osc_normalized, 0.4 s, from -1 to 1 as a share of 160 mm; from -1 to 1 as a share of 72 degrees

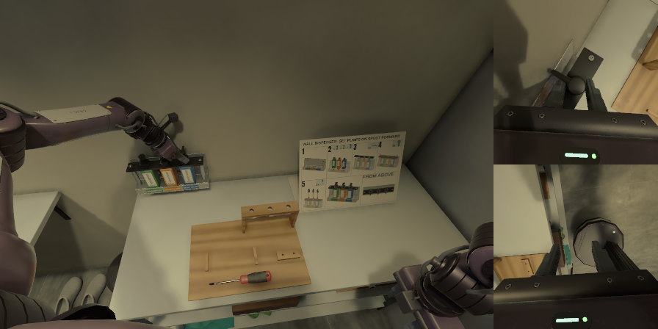R 325 -278 230, 2 -4 -100, -92 -38 0, 50. L 630 409 223, 36 -31 -88, -65 -76 0, 31. Base. Head 16 47. Camera 132 21 811, 65 19 -73, 28 -96 0

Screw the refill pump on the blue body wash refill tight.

[0.000, 0.004, 0.001, 0.000, 0.000, 0.000, 0.09, 0.000, 0.004, -0.002, -0.001, 0.000, -0.003, 0.19, 0.000, 0.000, 0.000, 0.000, 0.000]
